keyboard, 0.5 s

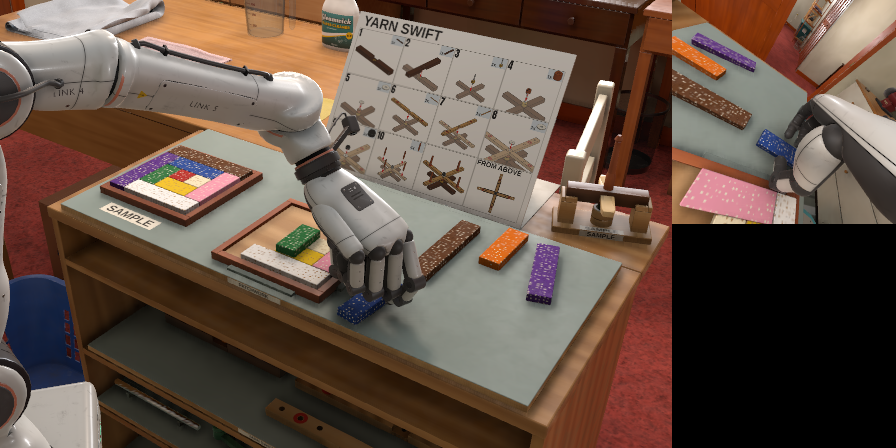R 60 679 916, 2 100 -3, 75 -3 -66, 23, tips 24 35 155, 24 98 157, 9 62 105, -14 57 94, -31 56 84. Base. Camera 1563, 1 52 85, 100 -1 0

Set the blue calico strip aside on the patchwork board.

> a1 f4 x9 thumb 0 0 -1 index 1 -3 -1 middle 0 0 -2 ring 0 0 -2
